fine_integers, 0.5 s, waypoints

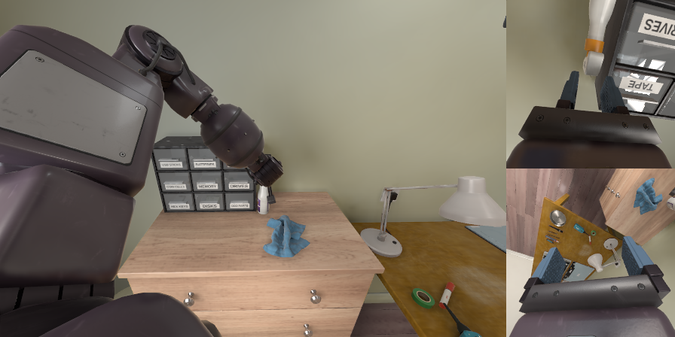R 459 14 566, 0 0 -100, 0 100 0, 94. L 571 502 230, 65 68 -34, -73 69 0, 38. Camera 129 70 498, 61 69 -40, 75 -66 0
45894,1405,56647,0,-31411,-2,9400,57126,50217,23038,-7752,17931,5409,3763

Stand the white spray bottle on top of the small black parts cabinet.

45916,1372,56643,0,-31410,-5,9400,59545,52758,21671,-7743,17876,5387,3763
